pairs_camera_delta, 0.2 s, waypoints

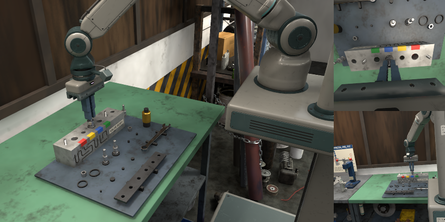R -234 10 908, 1 88 47, -45 43 -79, 7. Base. Camera 556, 0 -88 -47

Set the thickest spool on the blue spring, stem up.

position x=+0 y=+11 z=+6 rotation rx=+0.1 ry=+0.0 rz=+0.1 grip=-7 | base forward=+0 left=+0 turn_left=+0.0
